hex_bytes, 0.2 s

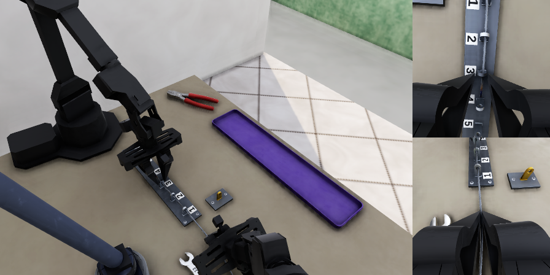R 10 652 369, -39 74 56, 80 -3 60, 1. L -115 641 531, 12 98 -14, -79 0 -62, 19. Camera 671, 0 69 72, 100 0 0

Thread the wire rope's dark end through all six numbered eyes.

84E7F98388047E37EDFFF7827FD7F27FC7DC80CBB8
